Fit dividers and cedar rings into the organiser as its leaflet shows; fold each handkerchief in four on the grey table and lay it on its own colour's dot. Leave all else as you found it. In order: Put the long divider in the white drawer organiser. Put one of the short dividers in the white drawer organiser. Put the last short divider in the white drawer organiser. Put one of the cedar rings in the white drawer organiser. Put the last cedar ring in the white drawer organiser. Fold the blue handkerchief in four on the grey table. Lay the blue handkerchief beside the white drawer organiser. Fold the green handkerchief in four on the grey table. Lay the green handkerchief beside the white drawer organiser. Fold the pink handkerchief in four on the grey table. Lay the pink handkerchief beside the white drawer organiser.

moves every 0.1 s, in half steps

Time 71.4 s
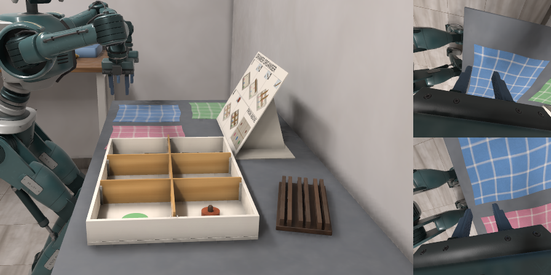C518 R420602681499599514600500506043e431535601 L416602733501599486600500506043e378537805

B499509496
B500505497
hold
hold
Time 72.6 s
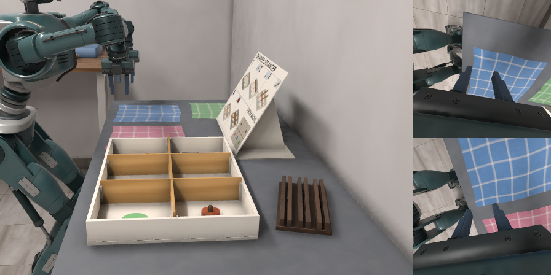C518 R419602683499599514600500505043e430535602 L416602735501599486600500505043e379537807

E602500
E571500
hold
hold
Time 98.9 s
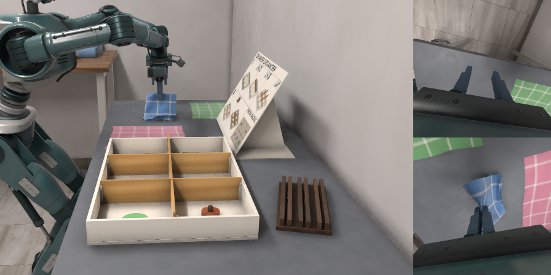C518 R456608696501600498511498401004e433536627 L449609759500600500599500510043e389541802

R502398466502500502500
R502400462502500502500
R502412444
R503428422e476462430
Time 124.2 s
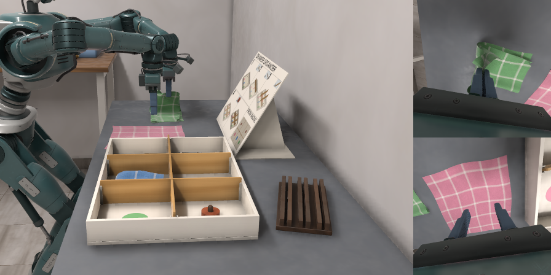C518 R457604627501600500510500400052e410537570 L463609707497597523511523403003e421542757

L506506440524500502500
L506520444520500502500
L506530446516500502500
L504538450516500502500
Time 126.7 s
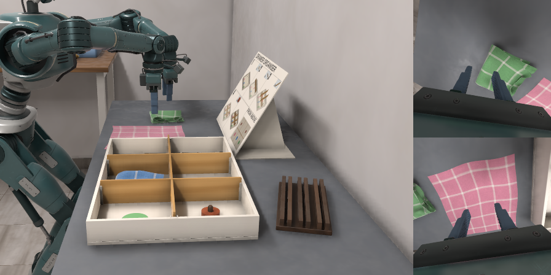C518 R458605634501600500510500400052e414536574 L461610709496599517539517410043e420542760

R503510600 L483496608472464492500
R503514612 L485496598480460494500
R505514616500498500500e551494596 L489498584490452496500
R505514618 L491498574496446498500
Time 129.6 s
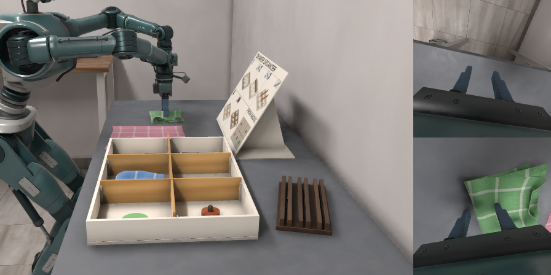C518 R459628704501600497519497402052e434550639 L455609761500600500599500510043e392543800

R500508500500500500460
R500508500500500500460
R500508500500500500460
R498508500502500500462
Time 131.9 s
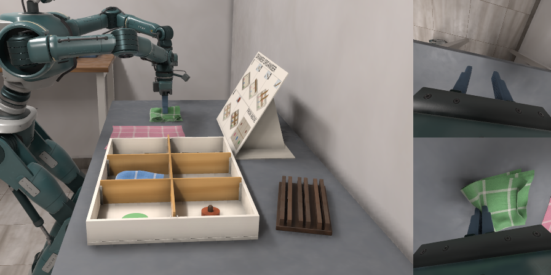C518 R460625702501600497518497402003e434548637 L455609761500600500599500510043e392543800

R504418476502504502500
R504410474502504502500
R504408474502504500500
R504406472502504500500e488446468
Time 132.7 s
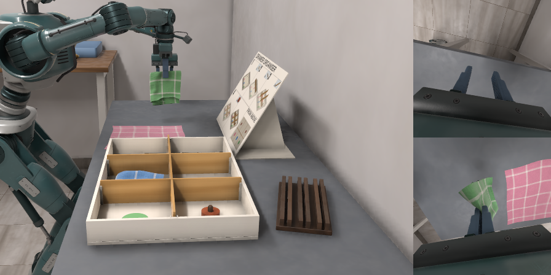C518 R462586691500600500512500401003e430528623 L455609761500600500599500510043e392543800

R504458488
R502480494
R500494498
hold
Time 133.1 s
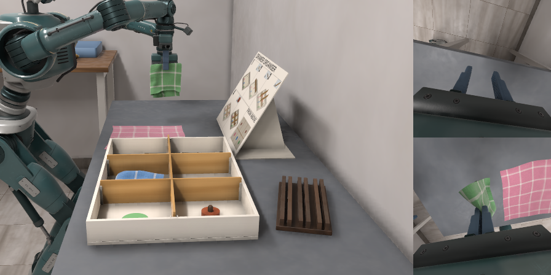C518 R462580689500600500511500401003e430525622 L455609761500600500599500510043e392543800

hold
hold
hold
hold
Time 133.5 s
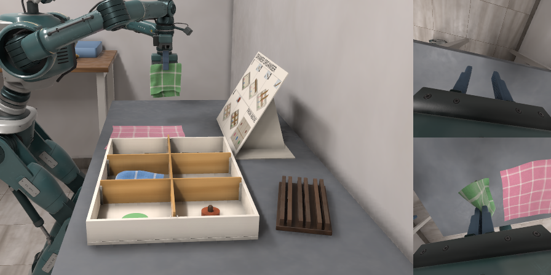C518 R462580689500600500511500401003e430525622 L455609761500600500599500510043e392543800

hold
B500499500
B500496500
B500492500
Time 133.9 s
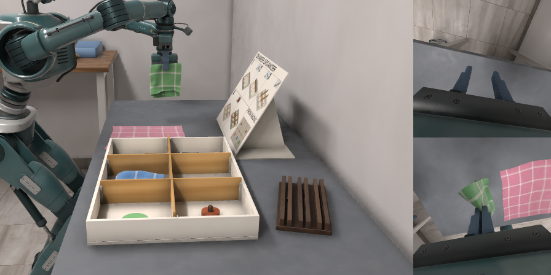C518 R462580689500600500511500401003e430525621 L455609760500600500599500510043e392543800

B500487500
B500483500
B500480500
B500477501
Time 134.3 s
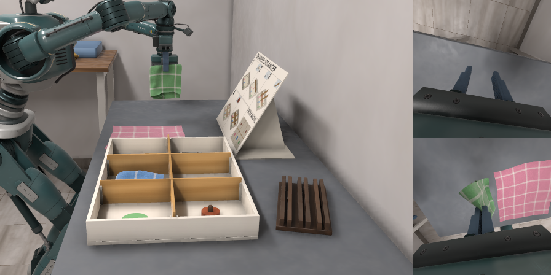C518 R463580682500600500511500401003e430525614 L456609753500600500599500510043e392543793

B500474501
B500471500
B500469500
B500467501
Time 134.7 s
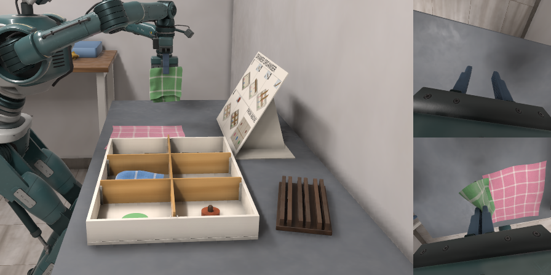C518 R464580669500600500511500401003e432525602 L457609741500600500599500510043e394543780

B500465501
B500463500
B500462500
B500463501
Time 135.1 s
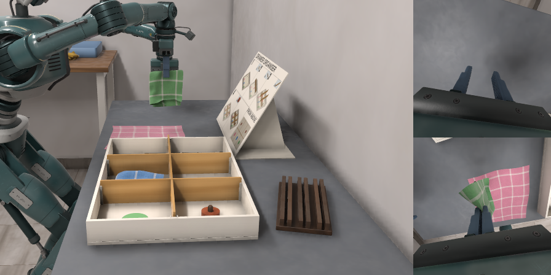C518 R466580653500600500511500401003e433525586 L458609725500600500599500510043e395543764

B500463501
B500463500
B500464500
B500465501
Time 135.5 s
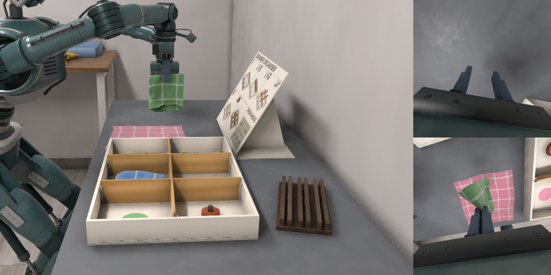C518 R467580637500600500511500401003e435525570 L460609709500600500599500511043e396543748

B500467501
B500470500
B500472500
B500475500
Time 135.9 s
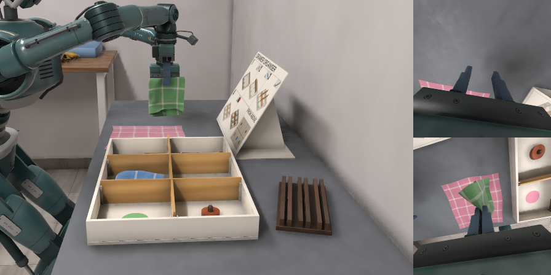C518 R469580624500600500511500401003e437525556 L461609695500600500599500511043e398543735

B500478501
B500482501
B500485500
B500489500
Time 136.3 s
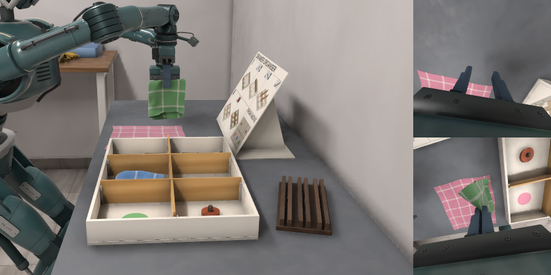C518 R470580616500600500511500401003e438525548 L462609687500600500599500511043e398543726

B500493500
hold
hold
hold
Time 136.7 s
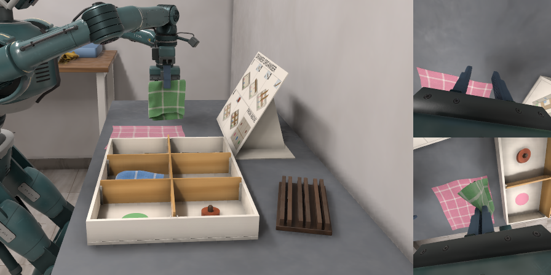C518 R470580614500600500511500401003e438525546 L462609685500600500599500511043e399543725

hold
hold
hold
hold
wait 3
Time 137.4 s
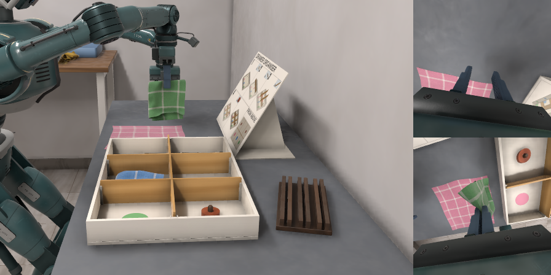C518 R470580614500600500511500401003e438525546 L462609685500600500599500511043e399543725

R498500478
R497500450
R495500418498500500500
R494500394496500500500
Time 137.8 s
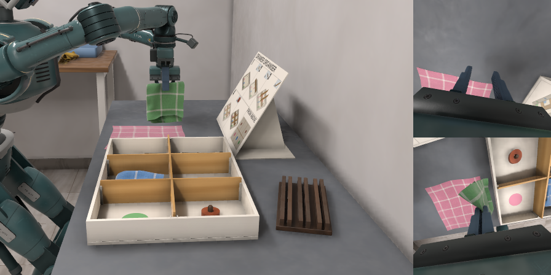C518 R469581604500600499511499401003e437525536 L462609685500600500599500511043e399543725

R492500380
R492502372496502500500
R490502370
R490500368496500500500e449510403
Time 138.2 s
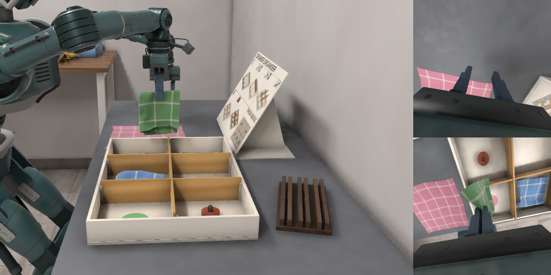C518 R467581576501600497511497401003e429527513 L462609685500600500599500511043e399543725

R492500368496500500500e443512409
R492502368494500502500e441520417
R492502368e439524425
R490500368496500500500
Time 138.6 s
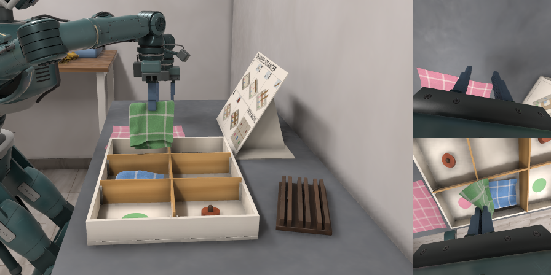C518 R465581547500600495511495401003e416531494 L462609686500600500599500511043e399543725

R490500370496502498500
R490502370494502500500
R492502370
R492502370496500500500
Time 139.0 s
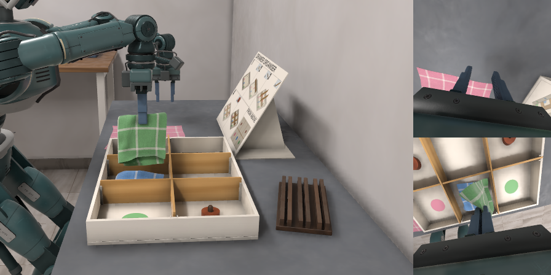C518 R463581518501600492510492401003e401539481 L462609686500600500599500511043e399543725

R494504374496500498500
R496506380494500500500
R500512394
R501518410496502500500
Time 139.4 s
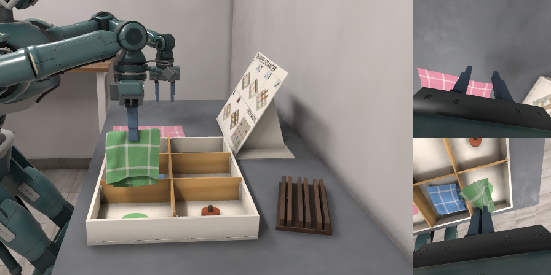C518 R462583492501599490511490401003e392545476 L462609685500600500599500511043e399543725

R505520432496502498500
R505516452496500498500
R502510476
hold
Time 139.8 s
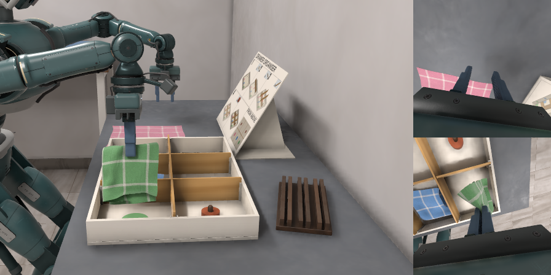C518 R463586481501599488510488401003e390548475 L462609685500600500599500511043e399543725

hold
hold
hold
hold
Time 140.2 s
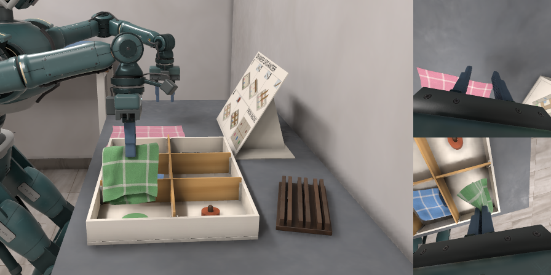C518 R463586481501599488510488401003e390548475 L462609685500600500599500511043e399543725

hold
hold
hold
hold
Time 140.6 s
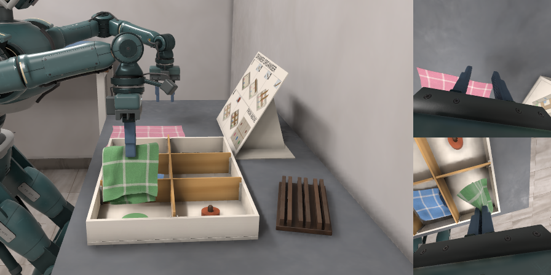C518 R463586481501599488510488401003e390548475 L462609685500600500599500511043e399543725

hold
R502522498498500500500
R504544496494500500500
R504556484488500500500e496500500
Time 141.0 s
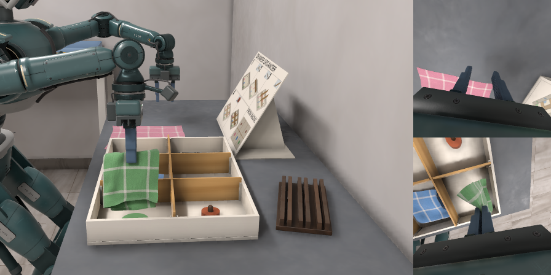C518 R463591481501599486510486402003e390548475 L462609685500600500599500511043e399543725

R504558474482500498500e496504498
R504556484482500498500
R500558504482500498500
R498552528484498498500
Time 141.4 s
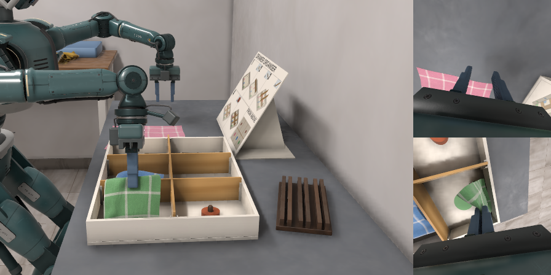C518 R464604478503596473510473404003e390550474 L462609685500600500599500511043e399543725

R495550546486500498500
R495548550490500498500
R495546548492500500500
R495544546492500500500
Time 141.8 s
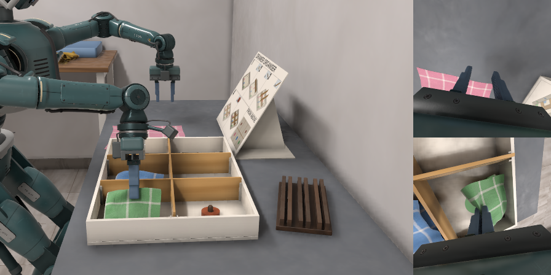C518 R462615488504593464510464407003e394550476 L462609685500600500599500511043e399543725

R495544542494500500500
R498540530494500500500
R500532518e522498510
R500518508498500500500e512494506
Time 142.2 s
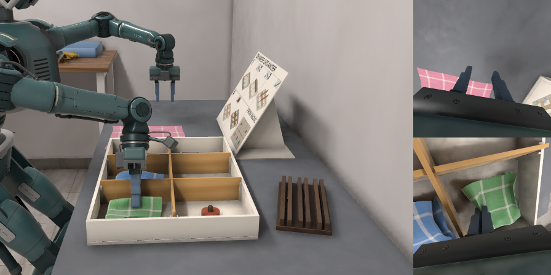C518 R462623495504592460510460409003e400550478 L462609685500600500599500511043e399543725

hold
hold
hold
R498500500
hold
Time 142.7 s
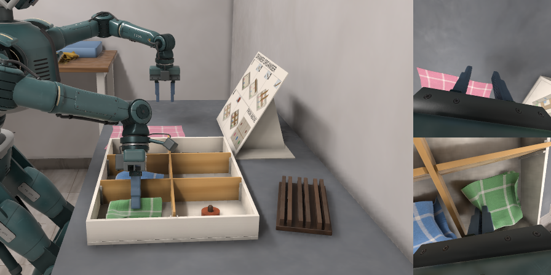C518 R462624496504591460510460409003e400549479 L462609685500600500599500511043e399543725

R500498500500500500517
R500494500
R500490500
R500490504
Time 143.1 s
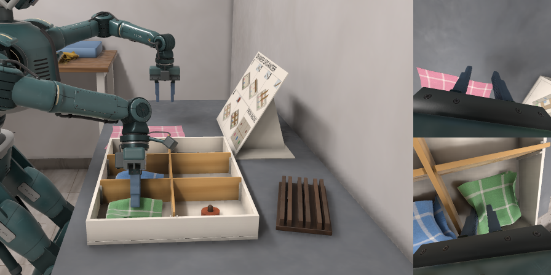C518 R462623496504592460510460409020e400549478 L462609685500600500599500511043e399543725

R500482510
R500468516
R498452522
R496438528
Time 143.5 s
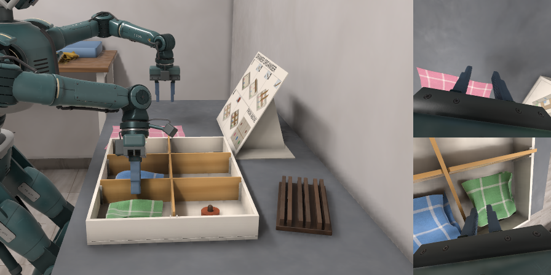C518 R461615499504591460510460409020e400548479 L462609685500600500599500511043e399543725

R496436530
R498442526
R500458518
R500482508
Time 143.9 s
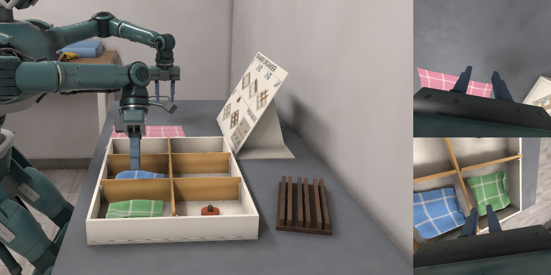C518 R461604504504591460510459409020e400545479 L462609686500600500599500511043e399543725

hold
hold
R500500500
R498500504500498500523 L498500500
R492500520502492500500 L492500496
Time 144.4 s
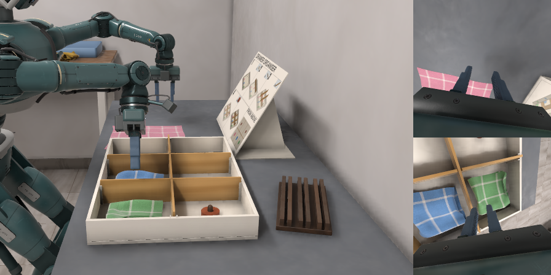C518 R460604505504591460511460409024e401545479 L462609685500600500599500511043e398543725

R485500542504482502500 L484502492498500500500
R477500570508468504500e508490506 L476504486
R469500594512458506500e510482508 L468504482496502498500
R462498609512452508500e522484514 L460504477496502498500
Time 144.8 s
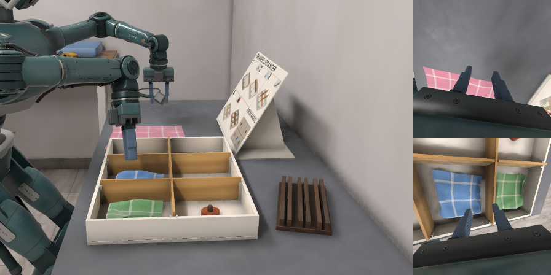C518 R455603522511594468536466413043e402543480 L455610682501600498599499510043e396544727

R458498617514448508500e532486522 L454506475496500500500
R456500619514448508500 L454506473496502500500
R456500621514448508500 L452506471494502500500
R456498623514448510500 L450508471494502498500
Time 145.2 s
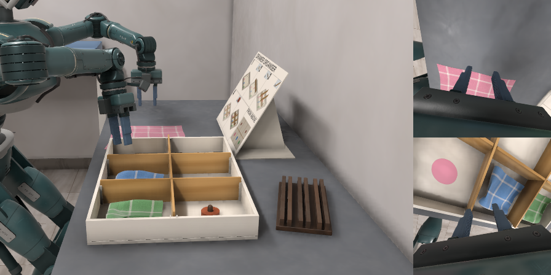C518 R445603548515597483570478432043e410539486 L445611676502600495600499509043e391545730

R454498623514446510500e555476551 L450508473
R454498621516446508500e553474559 L450506473496500500500
R454498621516448508500 L450506471494502500500
R454498623516446508500 L450506471494502500500
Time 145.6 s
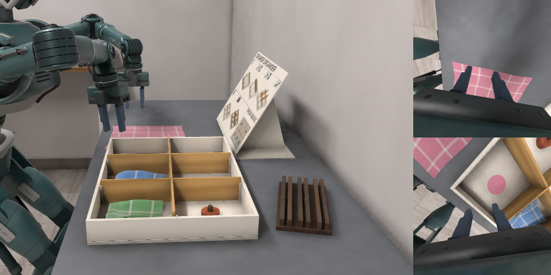C518 R435603575512599499592488463043e423534500 L434612670503600491600498508043e386546732

R454500623516446508500 L452506471494502500500
R456506613516444510500 L452506473494502500500
R461514601514446508500e543512573 L456506475496500498500
R469534582512464506500e535516569 L462504479496500498500
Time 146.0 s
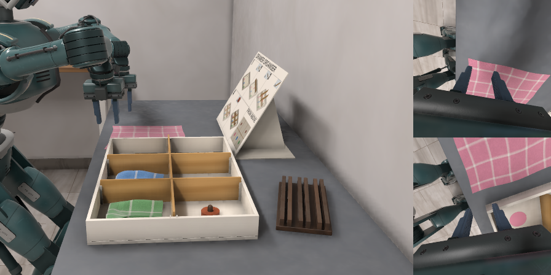C518 R425605598504599512600496501043e434535517 L424614664504599488600497508043e383548734

R477550564508480504500e531530558 L470504482
R489552536e521532538 L478504486
R498542512 L484502490498502500500
R502522502
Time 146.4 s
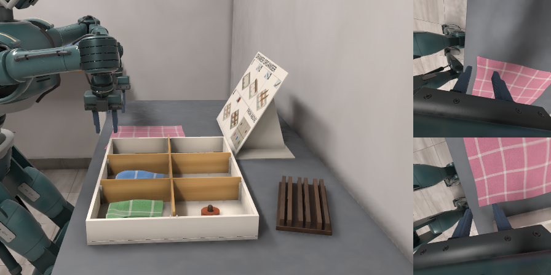C518 R423615604501599514600498507043e439541526 L419614661504599486600497507043e382548734

L498500500
hold
R500500498
R500504500 L500504500
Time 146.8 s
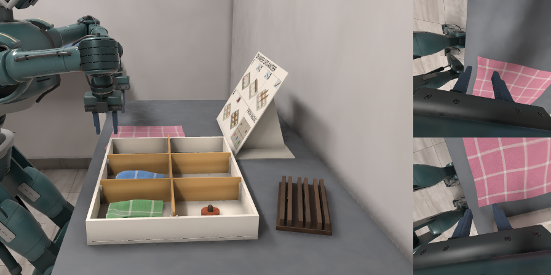C518 R423615604501599514600498507043e439542526 L419614661504599486600497506043e382548734

R498518502 L496518500
R496532502498498498500 L494532498500498502500
R496542504 L492542496e512510494
R498546506 L494544496e514510492
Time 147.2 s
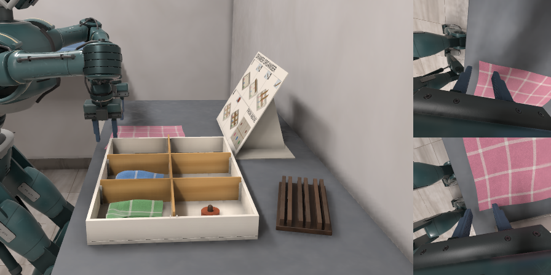C518 R422623605502599514600497507043e440545528 L418622661503599486600498507043e383550734

R500538504 L498536496e512510494
R500526502 L500526496
R500518502 L500516498
R500512502 L500512498
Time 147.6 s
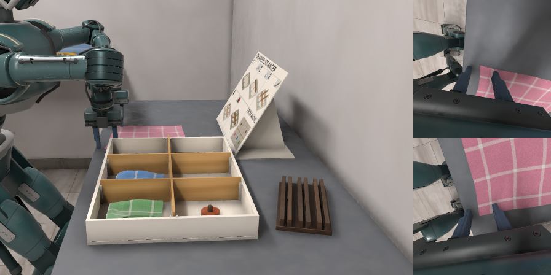C518 R422627605502599514600497508043e441549529 L418627660503599486600498507043e385552733

R502510502
hold
hold
R500508502
R502506502
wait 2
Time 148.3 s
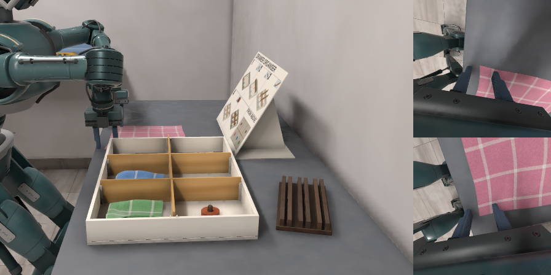C518 R422627605501599513600498508043e441549530 L418627660503599487600498507043e385552733

R502506502502500498460 L500506498500500500460
R500506502502500498460 L500506498500500500460
R506504502500502498462 L502504498498500500460
R506504502500502498500 L502504500498500500466
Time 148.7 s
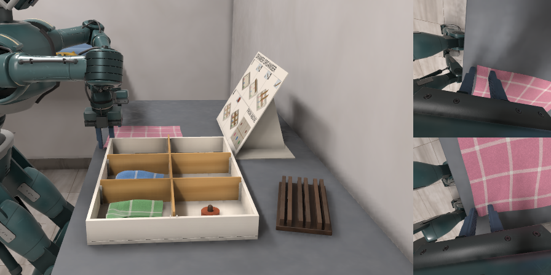C518 R422627606502599513600497507020e441549530 L418627660504599487600497507024e386552733

hold
hold
hold
hold
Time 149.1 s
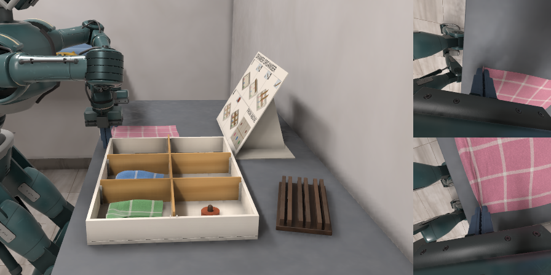C518 R422627606502599514600497507002e441549530 L418627660504599486600497507002e385552733

hold
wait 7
R514492500500500504500 L514492502500500504500
R530476500500500508500 L530478502500500508500
R546458501500500510500 L546460501500500510500
